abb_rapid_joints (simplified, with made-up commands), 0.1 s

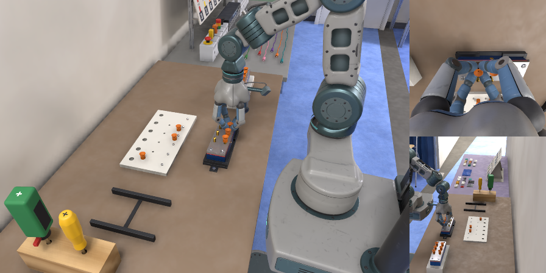R joints 87 -80 4 129 0 47 -56, 351 -204 72, -1 0 -100, 67 75 -1, 10, tips 0 -13 157, 15 0 156, 0 16 157, -14 0 157. Torso joints 582. Base. Camera 164 562 654, 26 -73 -63, -94 -33 -1
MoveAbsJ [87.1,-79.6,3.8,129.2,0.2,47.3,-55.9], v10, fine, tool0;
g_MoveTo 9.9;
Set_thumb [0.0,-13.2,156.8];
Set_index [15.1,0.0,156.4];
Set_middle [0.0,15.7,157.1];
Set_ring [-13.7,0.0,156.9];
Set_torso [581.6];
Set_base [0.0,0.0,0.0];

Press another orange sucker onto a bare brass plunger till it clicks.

MoveAbsJ [87.2,-79.5,3.7,129.2,0.2,47.5,-56.0], v10, fine, tool0;
g_MoveTo 0.0;
Set_thumb [0.0,-11.7,155.8];
Set_index [12.7,0.0,154.9];
Set_middle [0.0,12.7,155.6];
Set_ring [-11.3,0.0,155.4];
